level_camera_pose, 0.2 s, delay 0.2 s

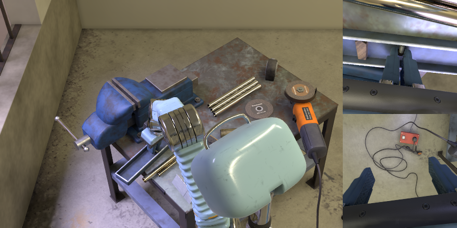R 470 1141 955, 0 100 0, -65 0 76, 94. L -141 1434 1245, -19 96 19, -70 0 -71, 10. Camera 1916, -4 72 70, 100 6 0
R618785489500600500435500576094 L465859561481596519430500429010

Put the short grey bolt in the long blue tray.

L465859561481597519430500429025
